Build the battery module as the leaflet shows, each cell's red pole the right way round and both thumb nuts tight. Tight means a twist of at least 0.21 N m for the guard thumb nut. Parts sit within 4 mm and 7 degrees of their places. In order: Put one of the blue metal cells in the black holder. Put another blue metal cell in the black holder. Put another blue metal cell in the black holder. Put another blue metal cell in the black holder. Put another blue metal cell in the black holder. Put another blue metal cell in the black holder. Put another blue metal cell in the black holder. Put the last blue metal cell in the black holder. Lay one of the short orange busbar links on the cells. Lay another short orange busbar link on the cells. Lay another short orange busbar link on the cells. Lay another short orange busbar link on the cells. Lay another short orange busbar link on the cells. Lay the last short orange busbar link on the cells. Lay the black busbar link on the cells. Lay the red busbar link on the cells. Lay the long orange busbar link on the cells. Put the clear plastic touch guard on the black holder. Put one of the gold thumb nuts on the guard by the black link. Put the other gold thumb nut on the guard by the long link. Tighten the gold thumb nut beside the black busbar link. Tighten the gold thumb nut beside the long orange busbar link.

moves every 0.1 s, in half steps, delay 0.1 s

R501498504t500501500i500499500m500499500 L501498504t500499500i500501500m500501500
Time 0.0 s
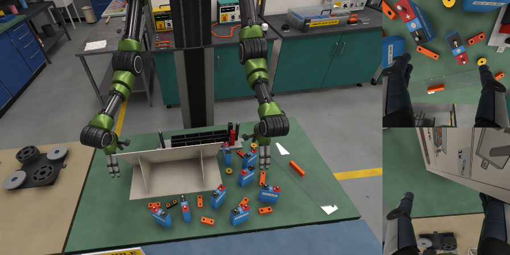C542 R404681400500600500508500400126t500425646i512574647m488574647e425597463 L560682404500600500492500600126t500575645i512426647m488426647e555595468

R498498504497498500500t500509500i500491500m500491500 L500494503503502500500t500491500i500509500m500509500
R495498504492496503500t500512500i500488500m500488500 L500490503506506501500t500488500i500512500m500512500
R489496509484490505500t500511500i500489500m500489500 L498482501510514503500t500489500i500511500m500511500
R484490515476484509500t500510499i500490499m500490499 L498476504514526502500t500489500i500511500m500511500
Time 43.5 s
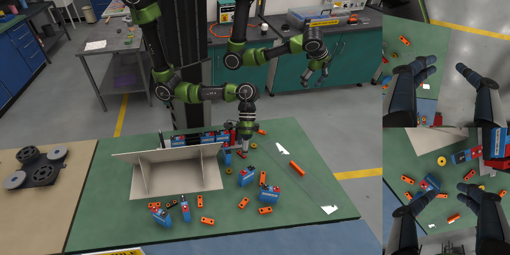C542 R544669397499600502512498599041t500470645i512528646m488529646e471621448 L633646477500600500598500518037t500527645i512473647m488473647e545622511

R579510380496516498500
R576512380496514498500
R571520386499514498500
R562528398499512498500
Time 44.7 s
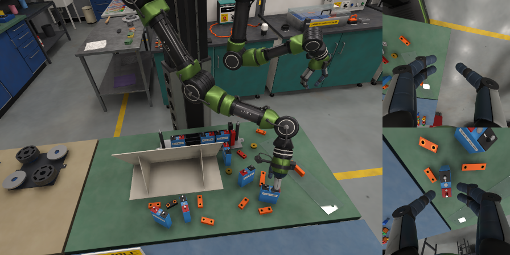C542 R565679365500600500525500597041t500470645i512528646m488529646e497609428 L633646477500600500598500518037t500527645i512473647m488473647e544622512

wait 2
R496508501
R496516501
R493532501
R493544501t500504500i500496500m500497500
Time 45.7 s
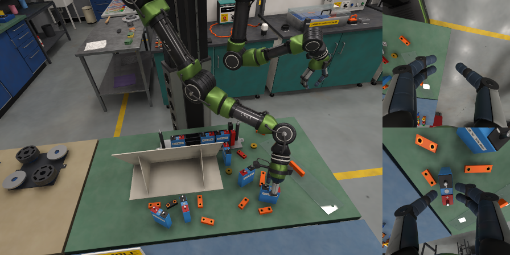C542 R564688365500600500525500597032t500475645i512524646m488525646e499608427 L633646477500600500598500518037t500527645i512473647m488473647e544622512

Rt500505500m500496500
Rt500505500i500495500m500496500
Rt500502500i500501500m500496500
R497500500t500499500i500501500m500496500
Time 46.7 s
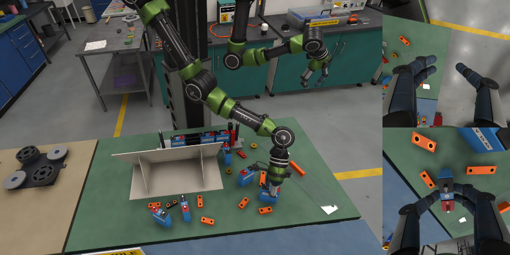C542 R564690365500600500525500597020t500483644i512520646m488520646e499608427 L633646477500600500598500518037t500527645i512473647m488473647e544622512

R488414514500494500500
R480384526500492500500
R471368541500490500500
R457366559500490500500
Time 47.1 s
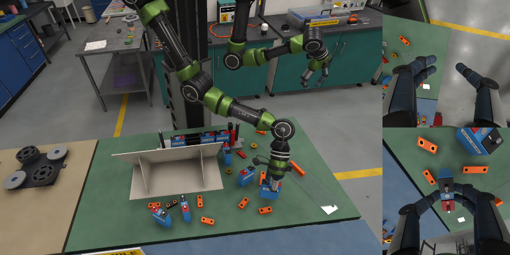C542 R563678367500600500522500598020t500483644i512519646m488520646e493612432 L633646477500600500598500518037t500527645i512473647m488473647e544622512

R444372574500488500500
R432386589501488502500
R424398600501488502500
R416414607501488502500
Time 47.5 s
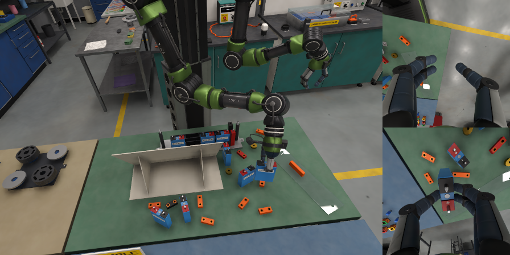C542 R555659378501600499516501599019t500483644i512519646m488520646e482618440 L633646477500600500598500518037t500527645i512473647m488473647e544622512

R409428614501488502500
R403440617501488502500
R399452620501488502500
R395464618501488502500
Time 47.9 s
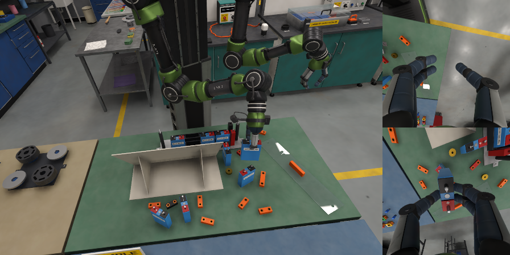C542 R542648395500600499510501600019t500483644i512519646m488520646e468622449 L633646477500600500598500518037t500527645i512473647m488473647e545622511

R392474618501488502500
R388484616501488502500
R384492614501488502500
R380502609501488502500t500526487i500475489m500477490
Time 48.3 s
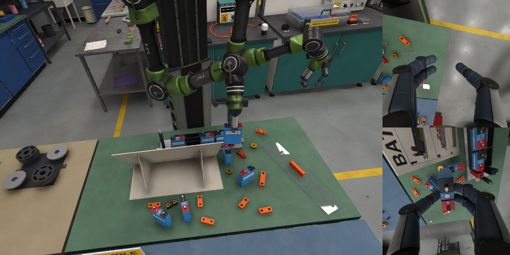C542 R526644412500600499503501600019t500483644i512520646m488520646e449622457 L633646477500600500598500518037t500527645i512473647m488473647e545622511

R376512605501488502500
R373524597500488500500
R371534588500490500500
R373550574502490499500
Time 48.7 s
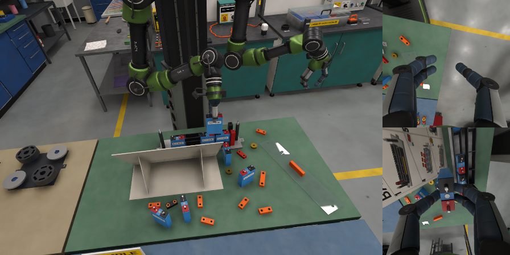C542 R508646428500600499497501600019t500483644i512519646m488520646e423617459 L633646477500600500598500518037t500527645i512473647m488473647e545622511

R380560558503490500500
R401566539503490500500
R424564524501492502500
R454550513
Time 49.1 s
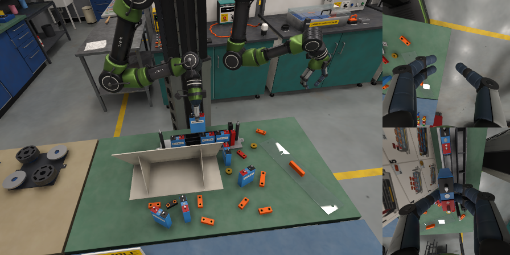C542 R490656437500600499492501600019t500483644i512519646m488520646e402606454 L633646477500600500598500518037t500527645i512473647m488473647e545622511

R477534506
hold
R497506502
hold
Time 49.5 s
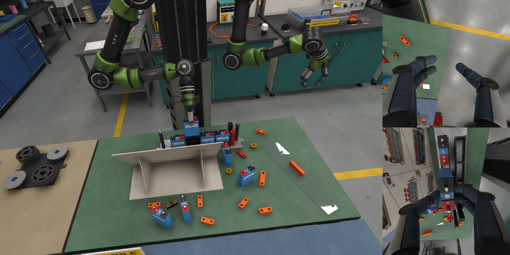C542 R486661438500600500490500600019t500483644i512519646m488520646e399603453 L633646477500600500598500518037t500527645i512473647m488473647e545622511

hold
hold
R500502500503500500500
R502508499
R502520499506500501500
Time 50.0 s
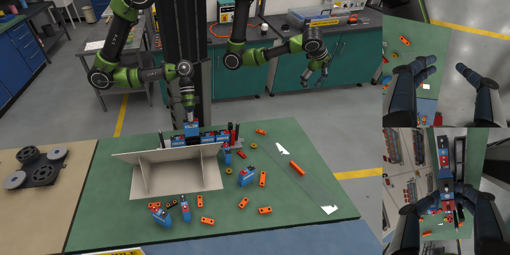C542 R486662438500600500490500600019t500483644i512519646m488520646e399603454 L633646477500600500598500518037t500527645i512473647m488473647e545622511

R502534499507500502500
R502548499
R500556500t500525488m500476489
R501554502
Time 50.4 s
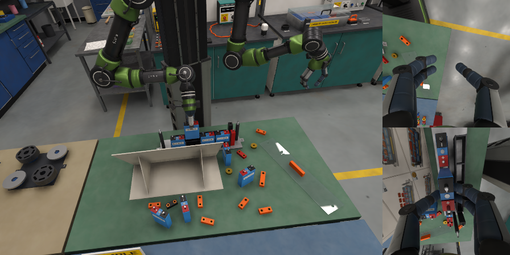C542 R486668438499600503491497599019t500483644i512519646m488519646e400604458 L633646477500600500598500518037t500527645i512473647m488473647e545622511

R501548502
R501534502
R498522501
hold
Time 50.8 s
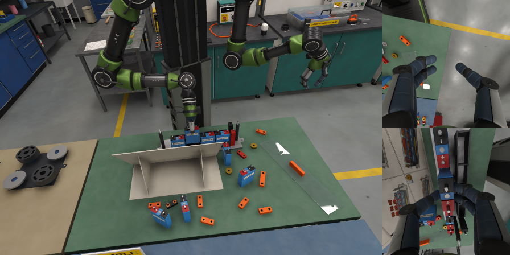C542 R487675438499600504491496599019t500483644i512519646m488519646e401605458 L633646477500600500598500518037t500527645i512473647m488473647e545622511

hold
hold
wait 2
R501502502
R501506502500500503500
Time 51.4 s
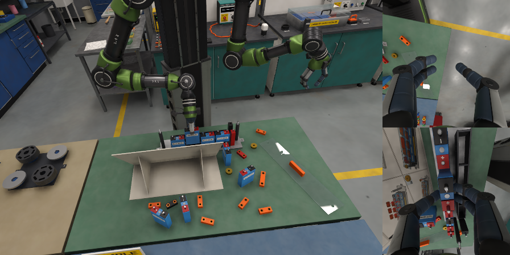C542 R486676438499600504491496599019t500483644i512519646m488519646e401605458 L633646477500600500598500518037t500527645i512473647m488473647e545622511

R501510502
R500510500
R500512500
R500510500
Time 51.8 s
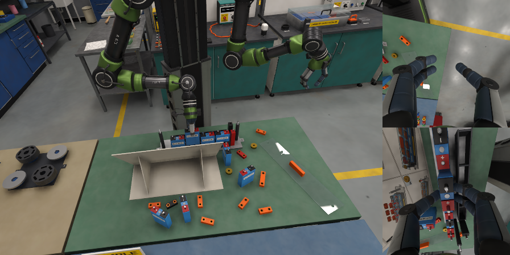C542 R486678438498600503491496599019t500483644i512519646m488519646e402606458 L633646477500600500598500518037t500527645i512473647m488473647e545622511

R500508500
hold
hold
hold
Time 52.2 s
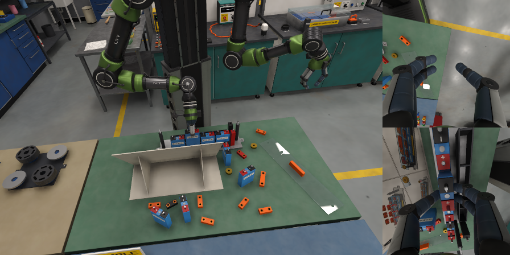C542 R487679438498600503491496599019t500483644i512519646m488519646e402606458 L633646477500600500598500518037t500527645i512473647m488473647e545622511

hold
hold
hold
R500498503
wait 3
R500504500
R500514500
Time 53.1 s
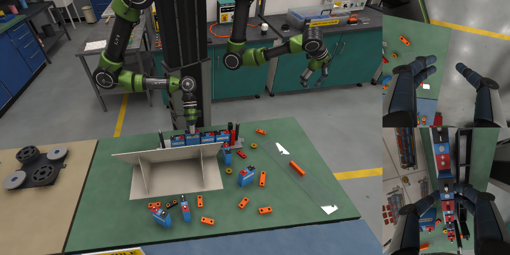C542 R487679438498600503491496599019t500483644i512519646m488519646e402606458 L633646477500600500598500518037t500527645i512473647m488473647e545622511

R500526500
R501534502
R501536502t500524489i500474488
R498534501
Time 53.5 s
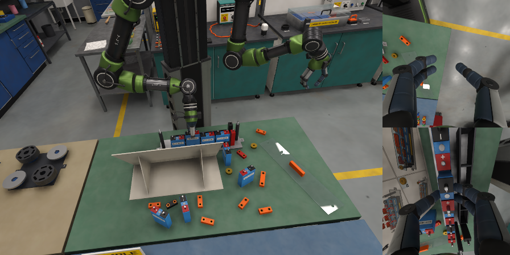C542 R487683438498600503491496599019t500483644i512519646m488519646e403607458 L633646477500600500598500518037t500527645i512473647m488473647e545622511

R498524501
R498518501t500519492i500481492m500482492
R498508501t500507498i500493498m500494498
R500502500t500499500i500501500m500501500
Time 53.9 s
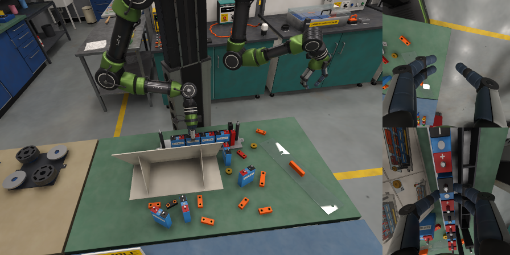C542 R487687438498600503491496599020t500482644i512519646m488519646e404607458 L633646477500600500598500518037t500527645i512473647m488473647e545622511

R500498500t500498500i500502500m500502500
R500496500t500497500i500503500m500503500
R500490500t500496500i500504500m500504500
R500478500t500495500m500504500
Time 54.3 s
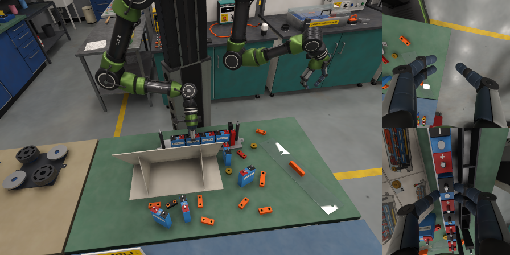C542 R487687438498600503491496599026t500479645i512522647m488523646e404607458 L633646477500600500598500518037t500527645i512473647m488473647e545622511

R503454500500504500500t500493500i500505500m500505500
R512428499499510498500t500494501i500504500
R532406493498518497500
R557398486498528497500
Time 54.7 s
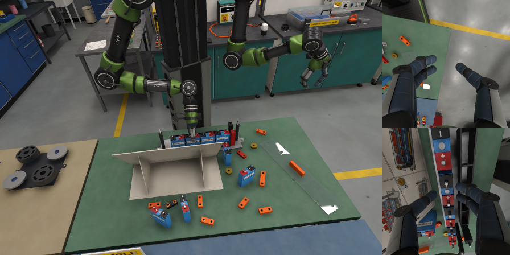C542 R488680437498600503493497600038t500472645i512527647m488527646e403607458 L633646477500600500598500518037t500527645i512473647m488473647e545622511

R588408476498534497500t500499500
R613426470496540495500
R632448465498540494500
R643466462498542494500
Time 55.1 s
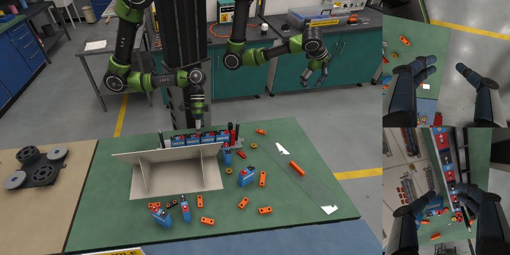C542 R501667434501600502511498599040t500471646i512528647m488528646e419615459 L633646477500600500598500518037t500527645i512473647m488473647e545622511

R649482460498542494500
R649492460498542494500
R650500458498542494500
R650504458498542494500
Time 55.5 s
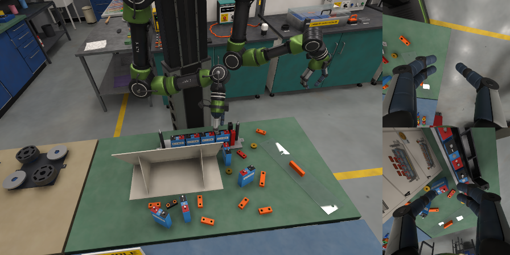C542 R523664427504600500532498595040t500471645i512528647m488528646e445622457 L633646477500600500598500518037t500527645i512473647m488473647e545622511

R650510458499542493500
R649514460499542493500
R647518461498542491500
R646520459498542491500
